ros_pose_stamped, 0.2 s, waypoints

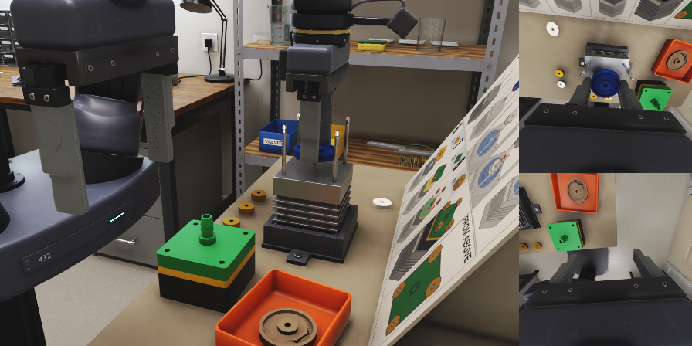R 450 -190 176, 0 0 -100, 10 -99 0, 96. L 510 76 127, 0 0 -100, 10 -99 0, 52. Camera 691 -430 301, -42 83 -37, 89 46 0
right_pose: {position: {x: 0.4504, y: -0.1896, z: 0.1765}, orientation: {x: -0.999, y: -0.051, z: 0.002, w: 0.001}}
right_gripper: {position: 0.0964}
left_pose: {position: {x: 0.5104, y: 0.0759, z: 0.1271}, orientation: {x: 0.999, y: 0.051, z: 0.002, w: 0.002}}
left_gripper: {position: 0.0516}

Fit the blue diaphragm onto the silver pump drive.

left_pose: {position: {x: 0.5102, y: 0.0763, z: 0.1174}, orientation: {x: 0.999, y: 0.051, z: 0.002, w: 0.001}}
left_gripper: {position: 0.0490}
